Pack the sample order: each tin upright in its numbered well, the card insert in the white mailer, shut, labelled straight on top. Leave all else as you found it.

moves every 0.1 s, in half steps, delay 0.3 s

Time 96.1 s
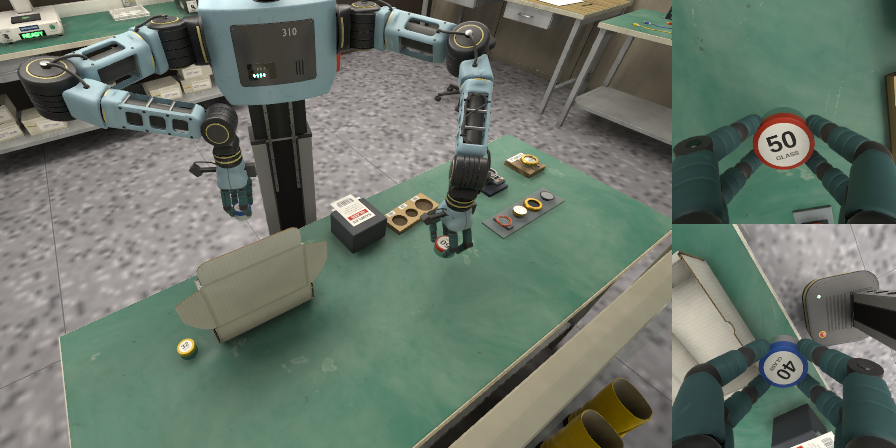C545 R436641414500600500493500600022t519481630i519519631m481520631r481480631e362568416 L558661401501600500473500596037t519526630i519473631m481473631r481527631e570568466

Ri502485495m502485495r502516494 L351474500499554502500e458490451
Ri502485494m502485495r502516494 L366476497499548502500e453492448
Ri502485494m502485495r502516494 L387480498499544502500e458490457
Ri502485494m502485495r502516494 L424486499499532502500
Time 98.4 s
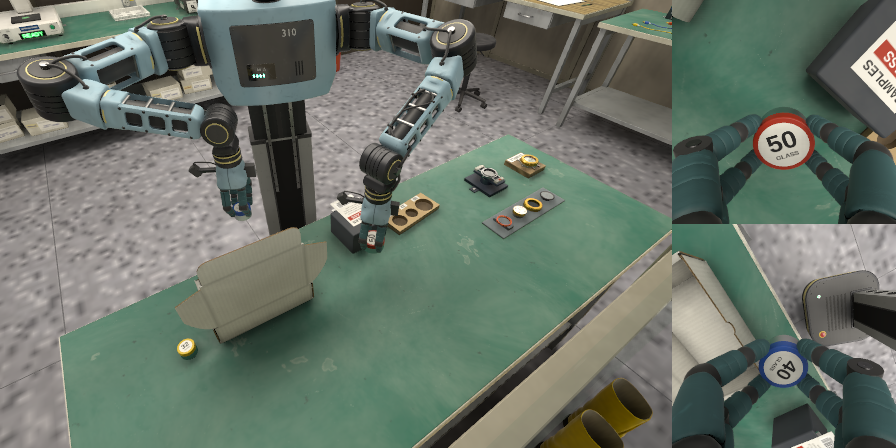C545 R437641413500600500492500600022t519481630i519519631m481520631r481480631e363568415 L519655399500600500525500597037t519526630i519473631m481473631r481527631e559564454

Ri503485494m503485495r503516494 B499503560
Ri503485495m503485495r503516494 B499504569
Ri503485495m503485495r503516494 L500498504 B499504576
Ri503485495m503485495r503516494 B500504579
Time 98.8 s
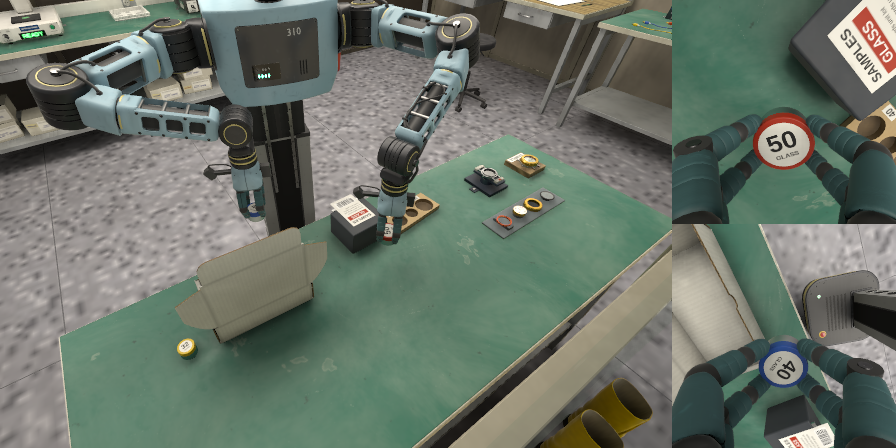C545 R450641413500600500479500598022t519481630i519519631m481519631r481480631e376568405 L533655409500600500513500599037t519526630i519473631m481473631r481527631e566564469

Ri503485494m503485495r503516494 B499504579
Ri503485494m503485495r503516494 B499504575
Ri503485494m503485495r503516494 B499504570
Ri503485495m503485495r503516494 B500503562
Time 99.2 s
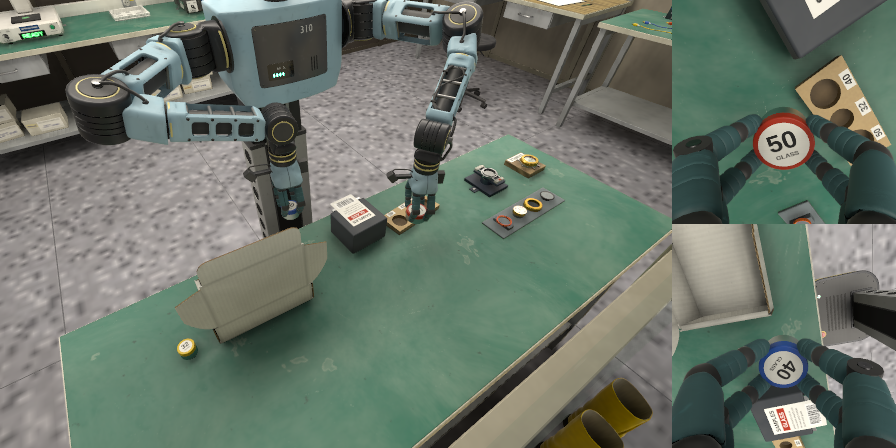C545 R472641415500600500459500591022t519481630i519519631m481520631r481480631e401568392 L554655430500600500491500600037t519526630i519473631m481473631r481527631e573564496

Ri503485495m503485495r503516494 B500502551
Ri503485495m503485495r503516494 B500502538
Ri503485495m503485495r503516494 B500501524
Ri503485494m503485495r503516494
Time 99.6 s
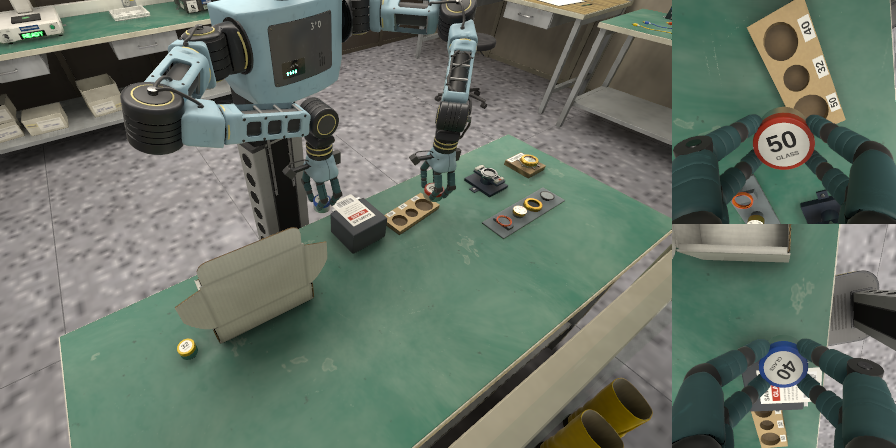C545 R489641421500600500443500582022t519481630i519519631m481520631r481480631e424568385 L567655451500600500473500596037t519526630i519473631m481473631r481527631e574564518

Ri503485494m503485495r503516494
Ri503485494m503485495r503516494
Ri503485495m503485495r503516494
Ri503485495m503485495r503516494
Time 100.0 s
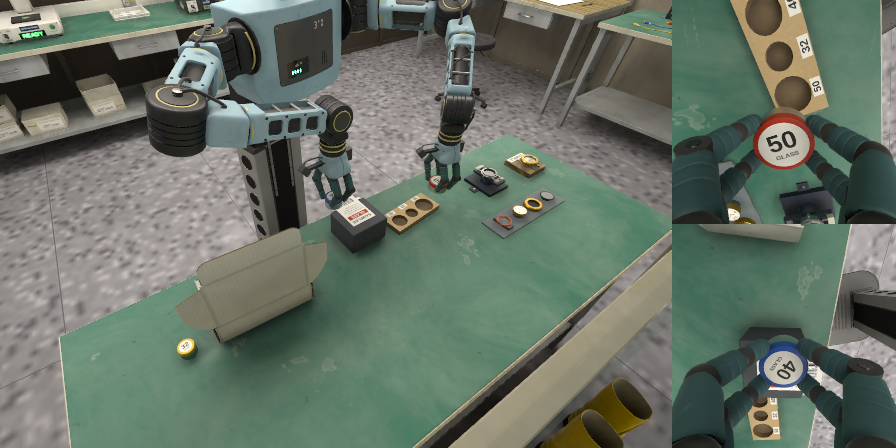C545 R493641423500600500439500580022t519481630i519519631m481520631r481480631e430568384 L569655456500600500469500595037t519526630i519473631m481473631r481527631e574564524

Ri503485495m503485495r503516494
Ri503485494m503485495r503516494
Ri503485494m503485495r503516494
Ri503485494m503485495r503516494
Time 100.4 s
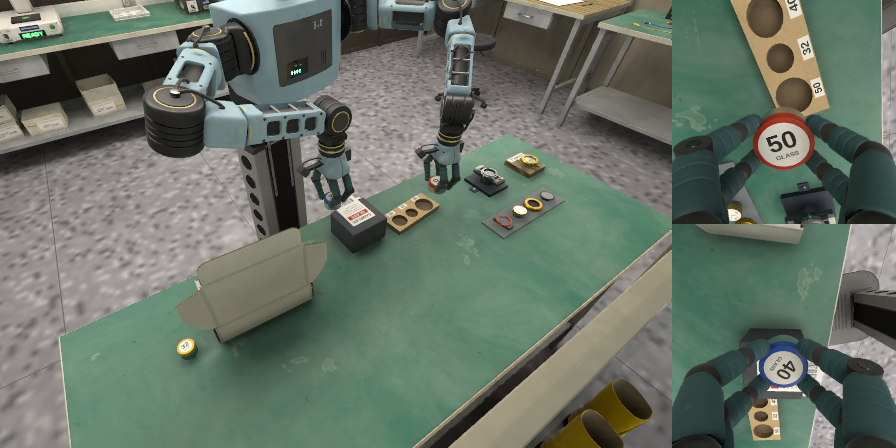C545 R493641423500600500439500580022t519481630i519519631m481520631r481480631e429568384 L569655455500600500469500595037t519526630i519473631m481473631r481527631e574564523

Ri503485495m503485495r503516494
Ri503485495m503485495r503516494
Ri503485495m503485495r503516494
Ri503485494m503485495r503516494
R505498504i503485494m503485495r503516494 L495498506
R529494513i503485494m503485495r503516494 L482498525500494500500
R562492523500498500500i503485495m503485495r503516494 L467498549500490500500
R596490534i503485495m503485495r503516494 L453498576500484500500t499490498i501517495m501517495r501484496
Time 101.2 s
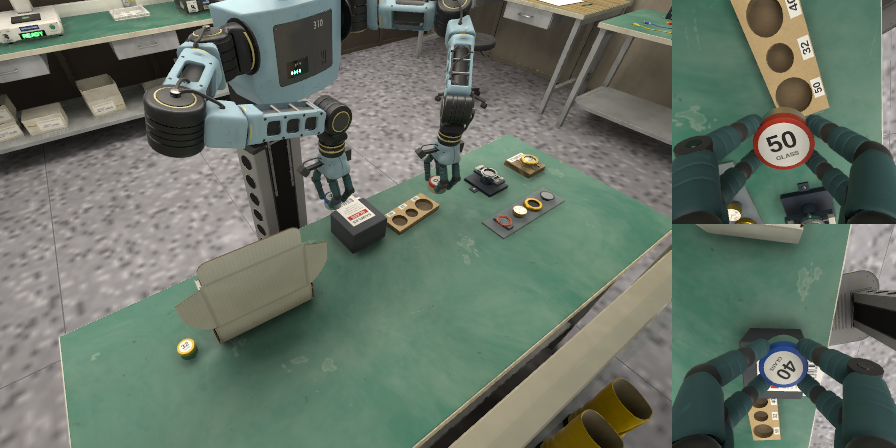C545 R493641423500600500439500580022t519481630i519519631m481520631r481480631e430568384 L569655455500600500469500595037t519526630i519473631m481473631r481527631e574564524

R618494544i503485495m503485495r503516494 L445498589500482500500i501517495m501517495r501484496
R628510548499498497500i503485494m503485495r503516494 L446498588502482501500i501517495m501517495r501484496
R626532547499496497500i503485494m503485495r503516494 L453498571502484501500i501517495m501517495r501484496
R616560540i503485494m503485495r503516494 L470498543i501517495m501517495r501484495
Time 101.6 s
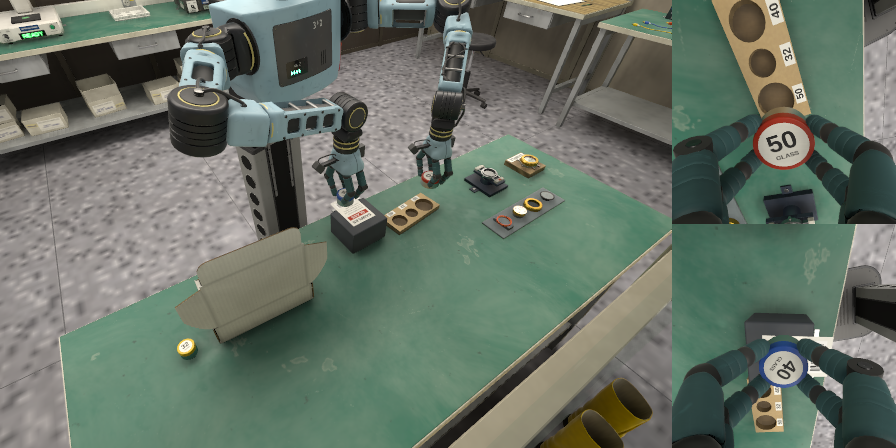C545 R506640427499600500439499579022t519481630i519519631m481520631r481480631e444568386 L563655465500600499462501592037t519526631i519473631m481473631r481527631e575563531

R605580536i503485495m503485495r503516494 Li501517495m501517495r501483495
R597594532501498498500i503485495m503485495r503516494 L493498506i501517495m501517495r501483495
R589596531i503485495m503485495r503516494 Li501517495m501517495r501484495
R577586528499496497500i503485494m503485495r503516494 Li501517495m501517495r501484495
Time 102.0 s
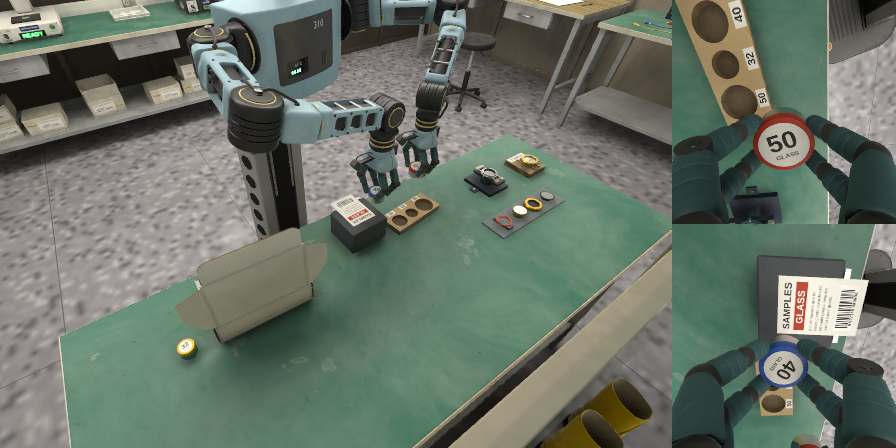C545 R526648434499600500437499578022t519481630i519519631m481519631r481480631e464574395 L557655474500600500456500590037t518526631i519473631m481473631r481527631e576562538

R560566522i503485494m503485495r503516494 Li501517495m501517495r501484495
R536540514i503485494m503485495r503516494 Li501517495m501517495r501484495
Ri503485495m503485495r503516494 Li501517495m501517495r501484495
Ri503485495m503485495r503516494 Li501517495m501517495r501484495
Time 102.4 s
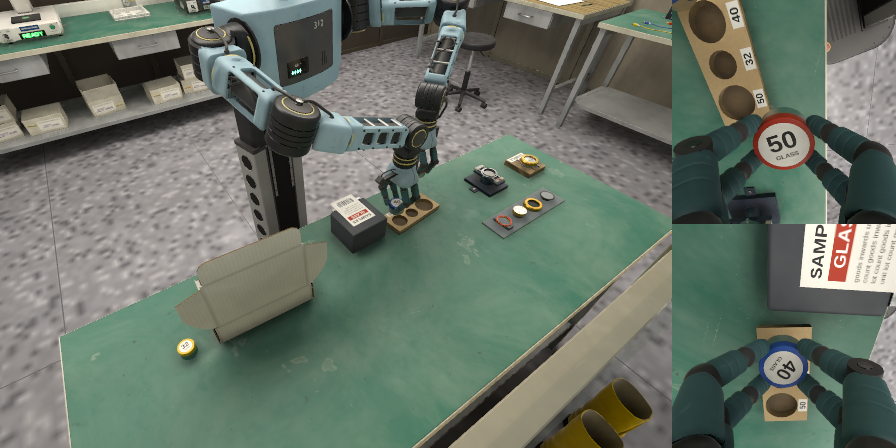C545 R540663439498600500436499577022t519481630i519519631m481519631r481480631e476583407 L557655474500600500455500590037t518526631i519473631m481473631r481527631e576562538

Ri503485495m503485495r503516494 Li501517495m501517495r501484495
Ri503485494m503485494r503516494 Li501517495m501517495r501484496
Ri503485494m503485495r503516494
R496510500i503485494m503485495r503516494
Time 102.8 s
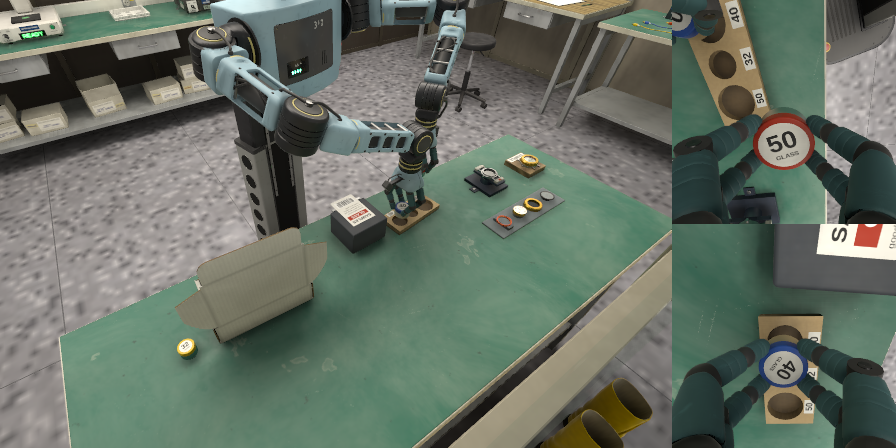C545 R542665440499600500436500577022t519481630i519519631m481520631r481480631e477584409 L557655474500600500456500590037t518526631i519473631m481473631r481527631e576562538

R493528501i503485495m503485495r503516494
R493542501i503485495m503485495r503516494
R495542502i503485495m503485495r503516494
R496536500i503485494m503485495r503516494
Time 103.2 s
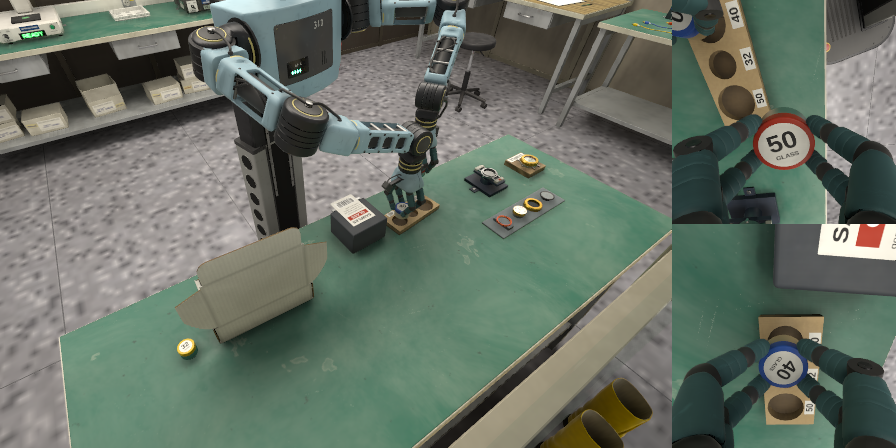C545 R542667440500600500436500577022t519481630i519519631m481519631r481480631e477585409 L557655474500600500455500590037t518526631i519473631m481473631r481527631e576562538

R496530500i503485494m503485495r503516494
R497522501i503485494m503485495r503516494
Ri503485495m503485495r503516494
Ri503485495m503485495r503516494
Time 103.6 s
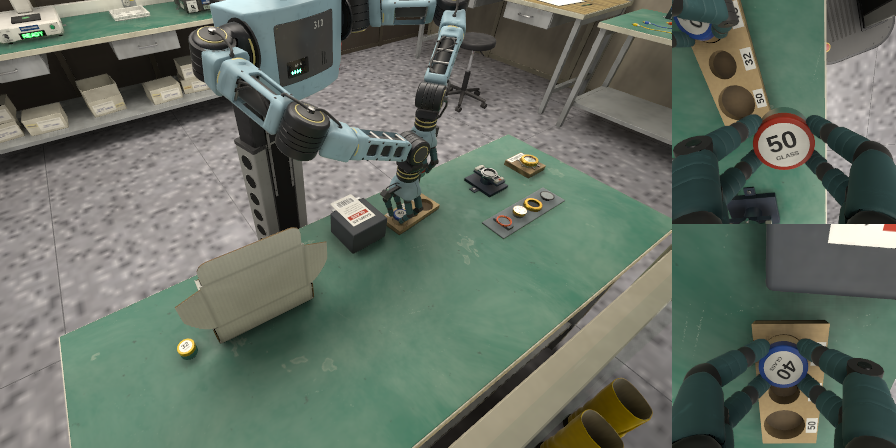C545 R542674440499600500436500577022t519481630i519519631m481519631r481480631e478589411 L557655474500600500455500590037t518526631i519473631m481473631r481527631e576562538

Ri503485495m503485495r503516494
Ri503485494m503485494r503516494
Ri503485494m503485495r503516494
Rt499506498i502489496m502489496r502512496
Rt500502499i501497499m501497499r501503499
Rt500499500i500501500m500501500r500499500
Rt500497500i500503500m500503500r500497500
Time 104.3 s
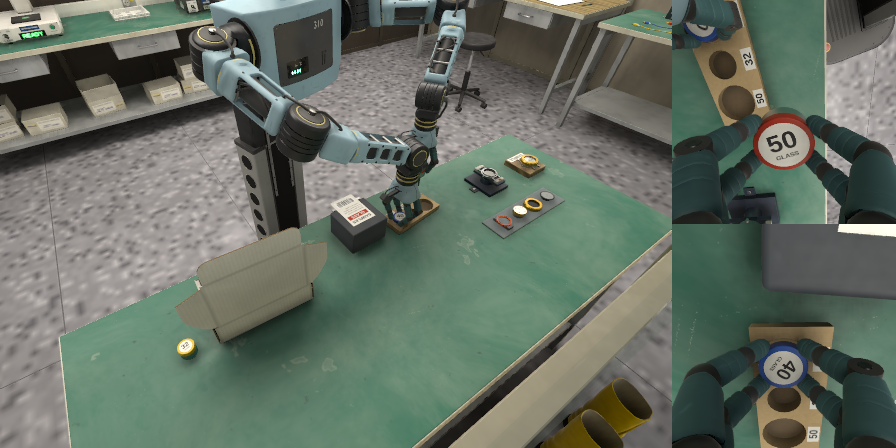C545 R542675440500600500436500577024t519480630i519520631m481521631r481479631e478589412 L557655474500600500456500590037t518526631i519473631m481473631r481527631e576562538

Rt500495500i500506500m500506500r500495500
Rt500491500i500510500m500509500r500492500
Rm500508500r500493500
Rt500496501i500505500m500504500r500496500
Ri500501500r500499500
hold
